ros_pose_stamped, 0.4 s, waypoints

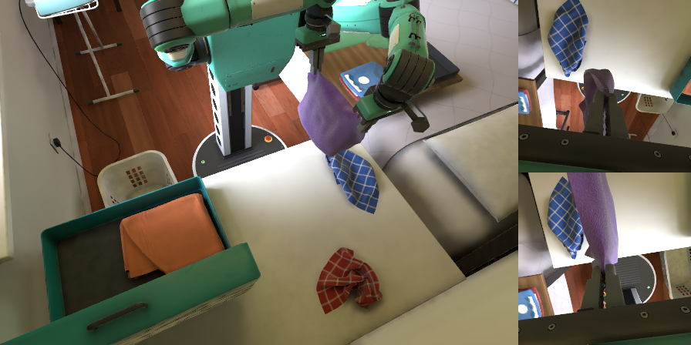R 413 62 1222, 21 1 -98, -1 -100 -1, 4. L 649 63 1223, -22 1 -98, -1 -100 -1, 4. Base. Camera 1031 -426 1847, -49 25 -84, 43 90 3
right_pose: {position: {x: 0.4134, y: 0.0615, z: 1.2224}, orientation: {x: -0.994, y: 0.005, z: -0.105, w: 0.003}}
right_gripper: {position: 0.0042}
left_pose: {position: {x: 0.6495, y: 0.0634, z: 1.2229}, orientation: {x: -0.994, y: 0.005, z: 0.109, w: 0.006}}
left_gripper: {position: 0.0044}
base: {forward: 0.0000, left: 0.0000, turn_left: 0.000}

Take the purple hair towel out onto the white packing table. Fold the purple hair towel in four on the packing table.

right_pose: {position: {x: 0.4132, y: 0.0616, z: 1.2225}, orientation: {x: -0.994, y: 0.005, z: -0.105, w: 0.004}}
right_gripper: {position: 0.0000}
left_pose: {position: {x: 0.6495, y: 0.0634, z: 1.2230}, orientation: {x: -0.994, y: 0.004, z: 0.109, w: 0.006}}
left_gripper: {position: 0.0037}
